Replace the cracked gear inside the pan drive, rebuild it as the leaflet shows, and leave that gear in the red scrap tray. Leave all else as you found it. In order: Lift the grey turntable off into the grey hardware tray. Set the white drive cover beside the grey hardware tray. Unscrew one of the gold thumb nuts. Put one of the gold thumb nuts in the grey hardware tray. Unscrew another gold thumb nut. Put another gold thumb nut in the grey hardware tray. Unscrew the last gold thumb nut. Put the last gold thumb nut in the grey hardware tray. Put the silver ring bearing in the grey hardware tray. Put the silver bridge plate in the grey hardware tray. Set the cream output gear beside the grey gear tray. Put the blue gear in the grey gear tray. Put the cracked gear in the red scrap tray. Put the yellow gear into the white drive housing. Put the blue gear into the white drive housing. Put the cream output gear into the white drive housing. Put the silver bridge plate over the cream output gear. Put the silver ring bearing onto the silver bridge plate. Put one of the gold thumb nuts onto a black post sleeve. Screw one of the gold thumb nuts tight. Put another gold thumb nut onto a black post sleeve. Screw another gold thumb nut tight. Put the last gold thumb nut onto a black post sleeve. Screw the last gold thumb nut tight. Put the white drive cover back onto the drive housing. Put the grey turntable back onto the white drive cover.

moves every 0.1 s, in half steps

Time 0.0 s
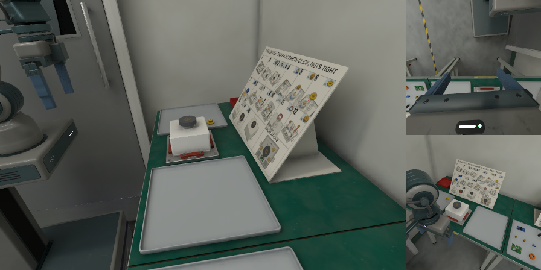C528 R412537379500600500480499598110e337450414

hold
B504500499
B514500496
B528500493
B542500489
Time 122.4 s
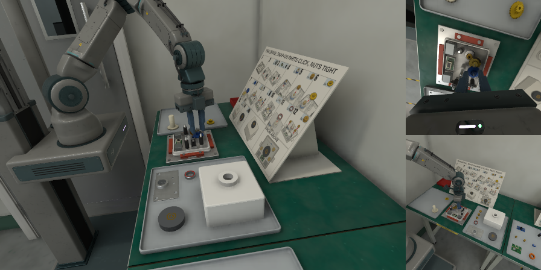C528 R490582411500600500590500543022e438476465

R500514500
R500508500
R501506499
hold
R500500500
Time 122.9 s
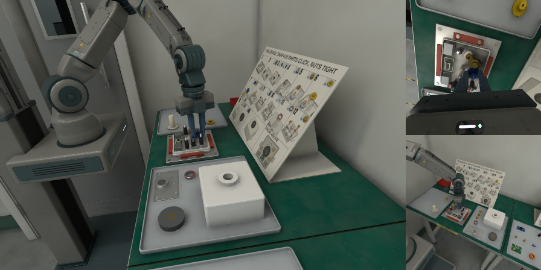C528 R490584410500600500590500543022e440477465

R500500500500500500478
R500500500
hold
hold
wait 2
R500482500
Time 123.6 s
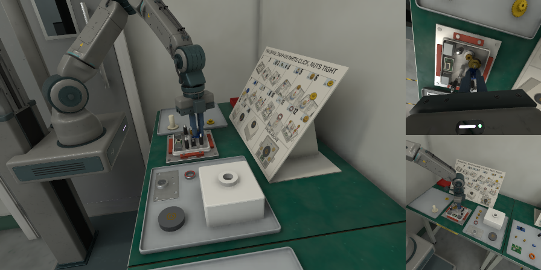C528 R490583411500600500590500543012e440477465

R500464500
R497456500e477484506
R499456501e477486506
R496464518500500500500e472486511
R493472538
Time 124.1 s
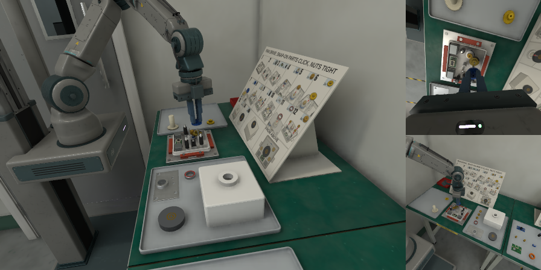C528 R489572413500600500590500543012e434473466

R486482565
R480492588
R476502600e441498548
R478512602e445504550
R478526599e453510547
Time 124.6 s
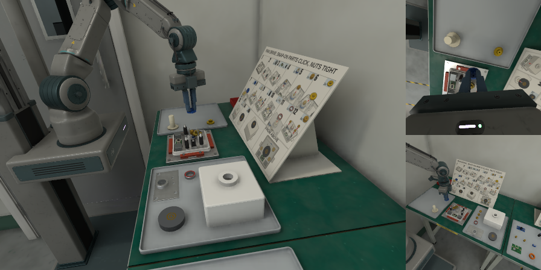C528 R483573438500600500590500543012e419472477

R479538592e463516542
R482556578e482522538
R487566561e497526534
R492562537501500499500e510524524
R496550516e517520514
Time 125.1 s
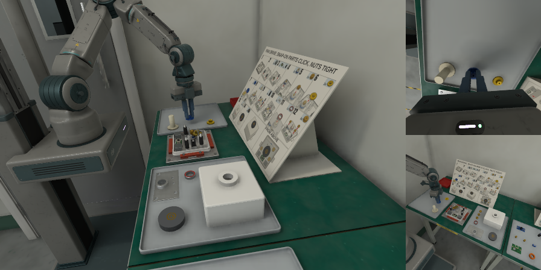C528 R479588454500600500590500543012e415478487

R499532504
R500520500
R500512500
R501508499
hold
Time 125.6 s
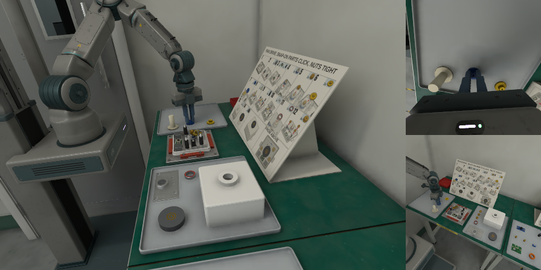C528 R479592454500600500590500543012e418480488

hold
R500500500
hold
hold
hold
R500500500500500500510
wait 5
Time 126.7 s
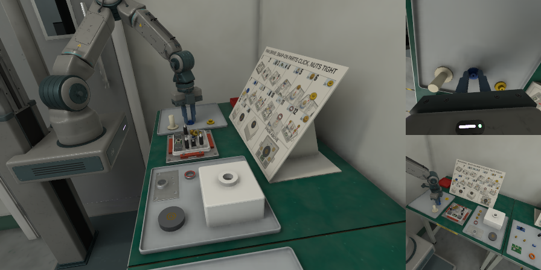C528 R479592454500600500590500543022e418480488

R500486500
R500470497
R501448487500496500500
R506434475500492500500
R511434449500488500500e497470466
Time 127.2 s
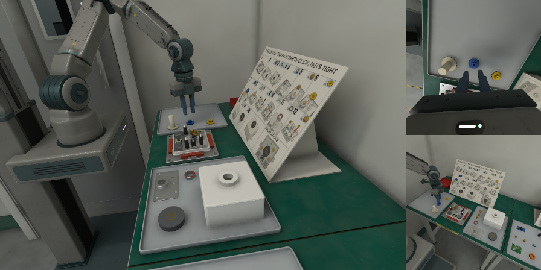C528 R480580450501600500588499547022e414475484

R517446426499486501500e515476459
R521462411499484501500e534480452
R522476401500484500500e545486449
R522492398500484500500e555494450
R520504404500486500500e556502452
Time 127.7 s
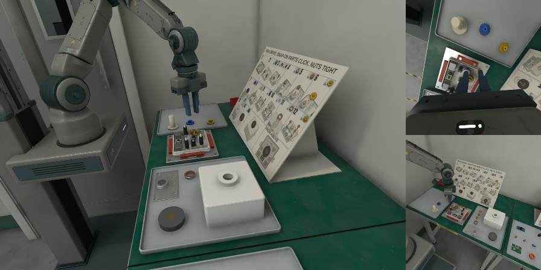C528 R486573425500600500581500559022e423470472

R515512425500488500500
R510522450499490501500
R507536476
R504546493499498499500
R500540500
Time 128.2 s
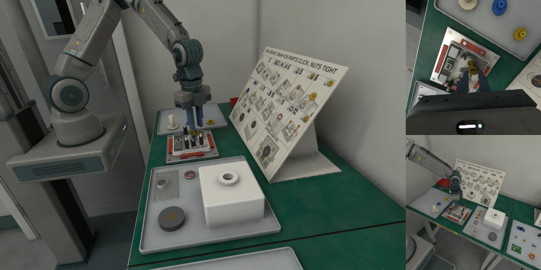C528 R488581416500600500577500564022e434473465

R497528500
R499516501
R500508500
hold
R500502500
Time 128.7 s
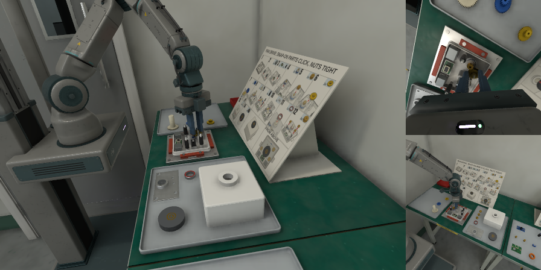C528 R488585416500600500577500564022e436474465

R500500500500500500478
hold
hold
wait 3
R500480500
R500458500
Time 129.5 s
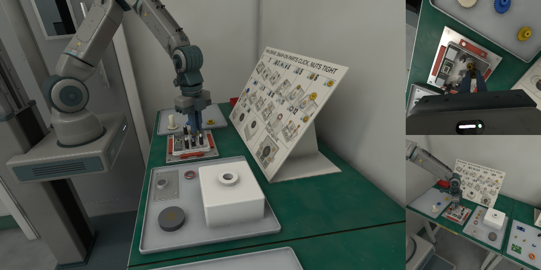C528 R488583416500600500577500564012e435474465

R499448499e475484503
R500450503
R503460520
R503474542
R509484574
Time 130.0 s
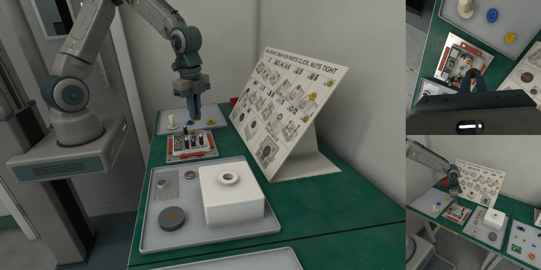C528 R489572420500600500577500564012e427470467

R511490599e466508545
R512496610e466512551
R510500612e468514547
R512502610e470518544
R513502612e475522542
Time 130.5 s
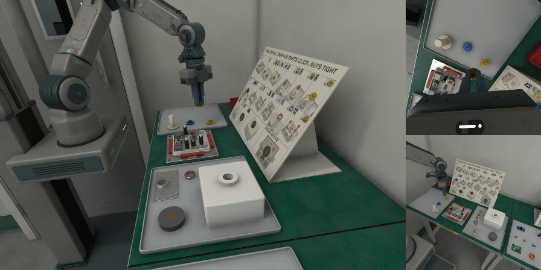C528 R492571449500600499577500564012e418473480

R513504612e480524542
R517508610e487528541
R527510606e500534537
R540510602e513542535
R557512588e533548530
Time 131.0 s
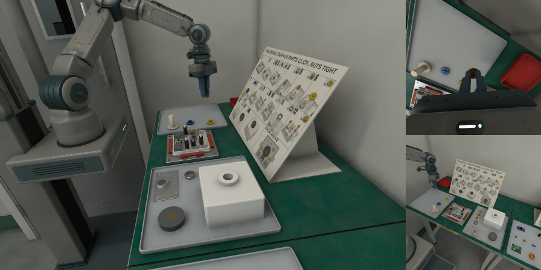C528 R498572478500600499577501564012e417482491

R572514572e552554521
R592516546e572558507
R603520527e586564493
R608526514e592568481
R603532510e590570474
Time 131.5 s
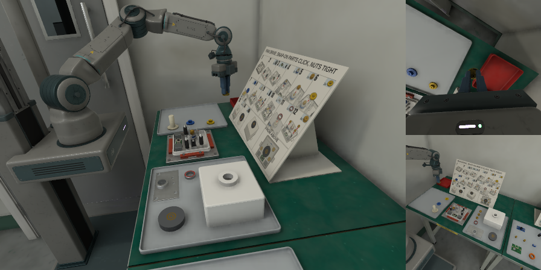C528 R522578491499600499577501564012e437499492

R582536508e575564476
R558542504
R530544501
R511542497
R501532499
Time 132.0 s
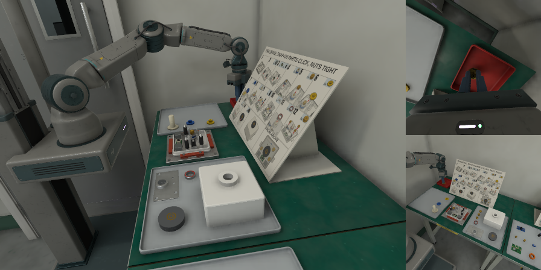C528 R535589493500600500577500564012e449512488

R500520497
R500512497
R499508499
R500504500
hold
hold
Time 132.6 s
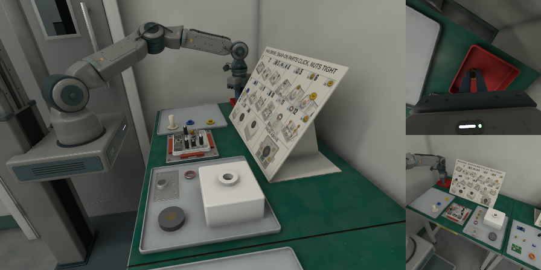C528 R535592492500600500577500564012e450513489

R500502500501500499510
hold
R500502500500500500500
hold
hold
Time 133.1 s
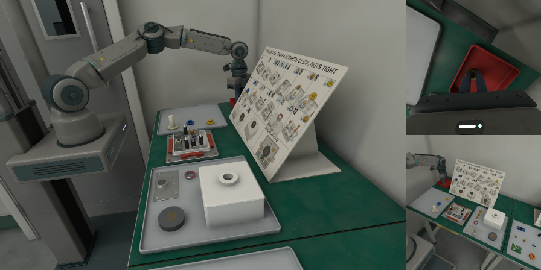C528 R535592492500600500577500564020e450513489

hold
hold
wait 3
R500478500
R496458499
R479456496
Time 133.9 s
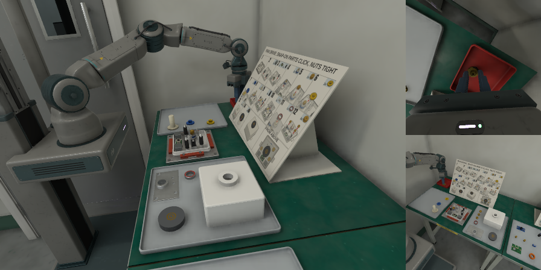C528 R535588492500600500577500564022e449511488

R458466494e459462518
R426476492e435448528
R402482487e415436528
R390486483e410434523
R391492479e412438514
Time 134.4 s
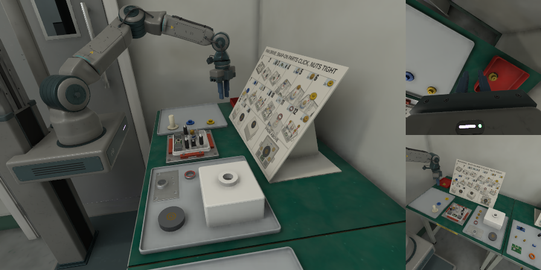C528 R514582490501600500577499564022e430496494

R404496463e429446503
R424498444e450454490
R456502422e482464479
R483506404e511476472
R501510394e532486467
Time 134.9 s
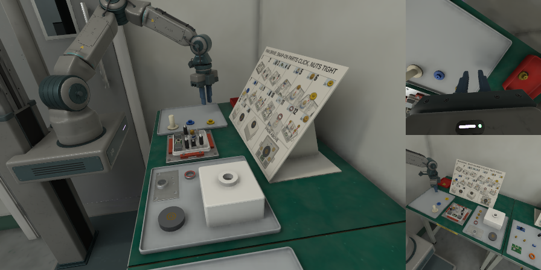C528 R498582473501600500577499564022e420484491

R508512395e544494467
R510514414
R510516439
R504514465
R503512480
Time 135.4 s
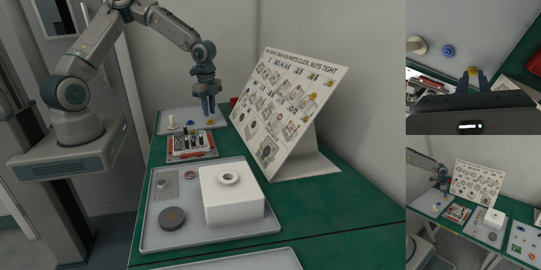C528 R500585453500600500577500564022e430483484

R501508490
R500506497
hold
R500502500
hold
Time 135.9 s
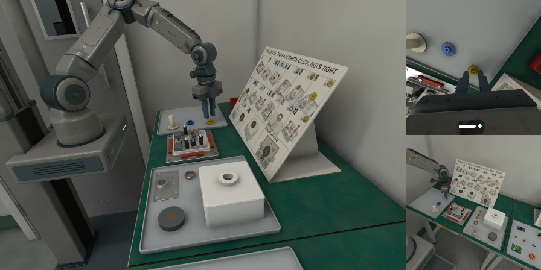C528 R500587452500600500577500564022e431484484

hold
hold
R500510500
R501522499
R501522499
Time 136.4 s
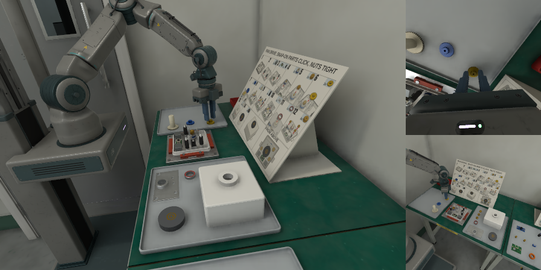C528 R500590451500600500577500564022e432485484

R501514499
R500508500
R500506500
hold
hold
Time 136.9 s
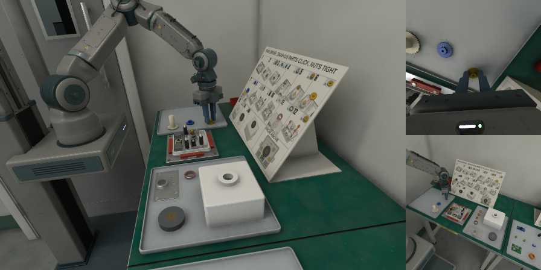C528 R500592451500600500577500564022e433486484

R500500500500500500478
hold
hold
hold
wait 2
R500490500
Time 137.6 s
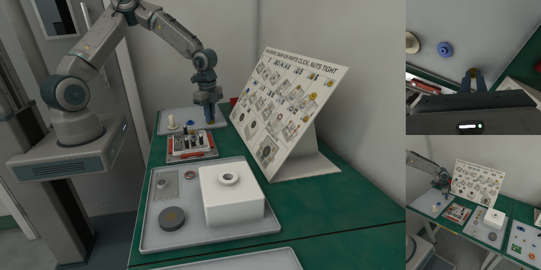C528 R500592451500600500577500564012e433486484

R499478499
R497450492e482480496
R496426482e473468487
R487420462e473460473
R479428439e477458466
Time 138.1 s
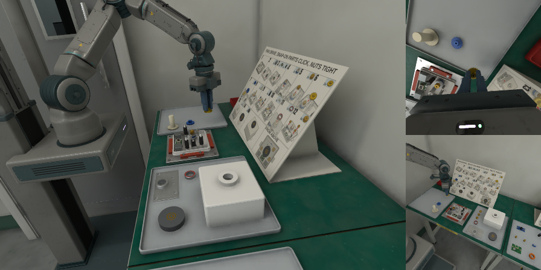C528 R498575445501600500577499564012e427479481

R473448419
R469468407
R467490400
R467506402e520488460
R476520425499500501500
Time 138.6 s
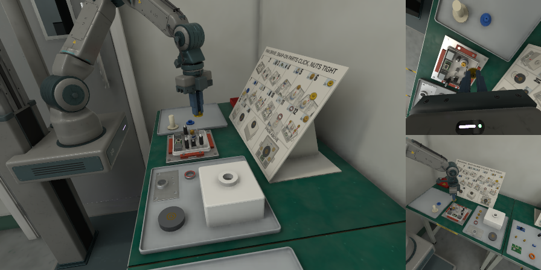C528 R490571421501600500577499564012e428471469

R484526451
R491526475
R497524492
R500518500
R501510501
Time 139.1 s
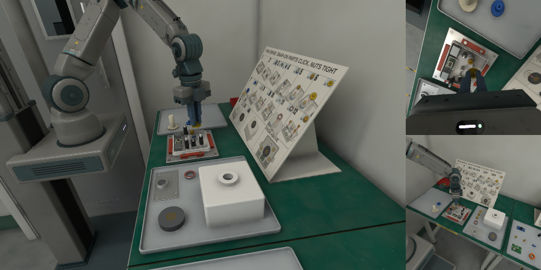C528 R488577416500600500577500564012e432472466

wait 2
R500500500
R500502500
R500506500
R500508500
R499508499
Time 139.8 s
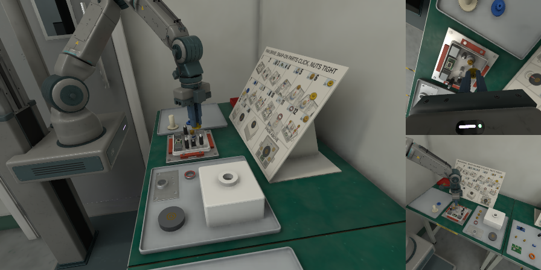C528 R488578416500600500577500564012e433473466

R499510499
R500510500
R500510500
R500510500
R500510500
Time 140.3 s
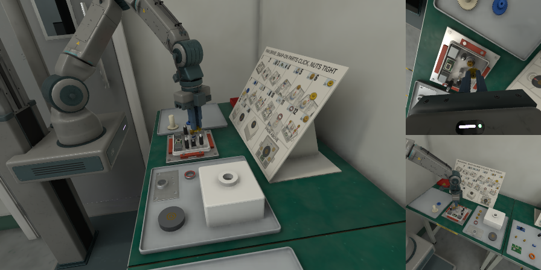C528 R488581416500600500577500564012e435474466

R500510500
R500510500
R500510500
R500510500
R500508500
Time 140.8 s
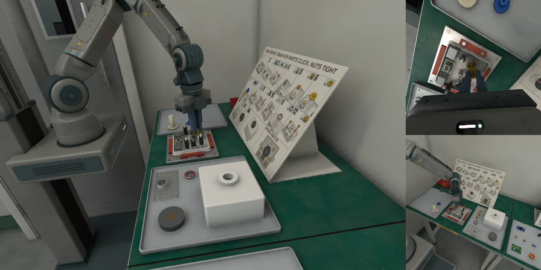C528 R488584416500600500577500564012e436475466

R500506500
R499506499
hold
hold
R500502500500500500510
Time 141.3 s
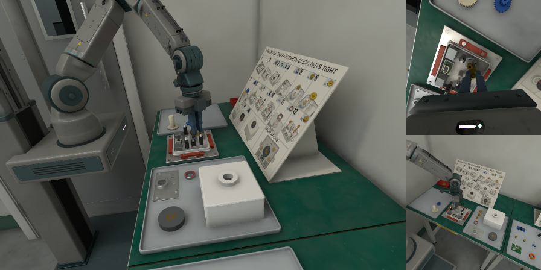C528 R488585416500600500577500564012e437475466

hold
hold
hold
R500498500
hold
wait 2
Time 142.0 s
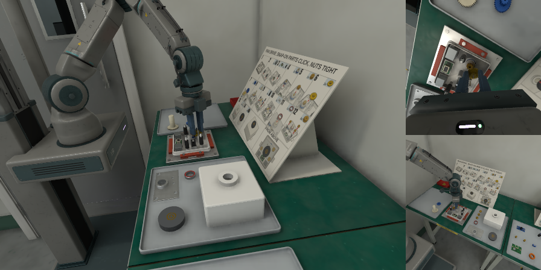C528 R488585416500600500577500564022e437475466

R500484500
R500466500e482490504
R500456500e479488504
R499456504
R496462518500504500500
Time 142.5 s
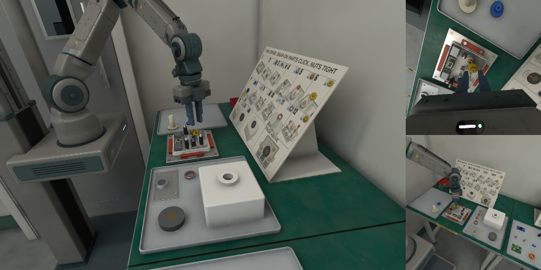C528 R488575417500600500577500564022e432472466

R490472538500506500500
R486482568500510500500
R480492591501512501500e445500547
R476504603501512501500e444506554
R476516603500512500500e449512554
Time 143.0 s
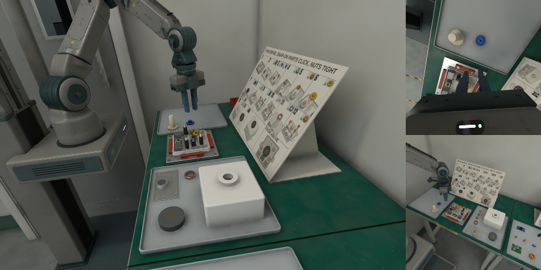C528 R483573439500600500583500556022e419471476

R478534593500512500500
R480548579500512500500
R489550554500512500500
R493542530500512500500
R497532511503510500500
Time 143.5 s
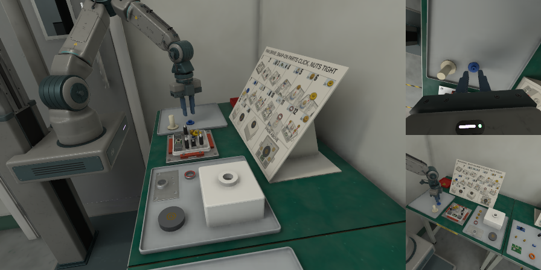C528 R479584454500600499589500546022e414477487

R499520504503508500500
R500512500
R501506501500502500500
R500502500
R500500500
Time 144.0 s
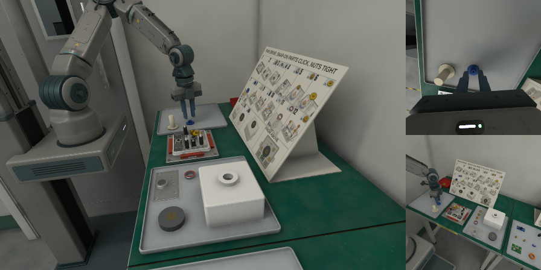C528 R479587454500600500590500543022e415478487

hold
hold
R500512500
R499522499
R500522497e510514510
R500514500e506512508
